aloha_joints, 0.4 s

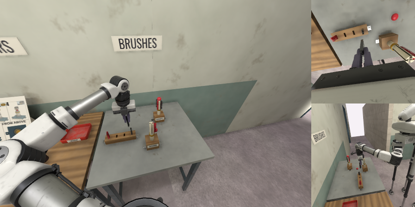R joints -60 99 78 108 78 98 -49, 706 41 206, 1 1 -100, -1 -100 -1, 8. Torso joints 622. Base. Camera 255 -20 630, 79 -19 -59, -23 -97 0
[-1.042, 1.736, 1.361, 1.880, 1.364, 1.714, -0.855, 0.07, 0.622, 0.000, 0.000, 0.000]

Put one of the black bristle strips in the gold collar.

[-0.974, 1.886, 1.265, 1.941, 1.167, 1.727, -1.033, 0.06, 0.622, 0.000, 0.000, 0.000]
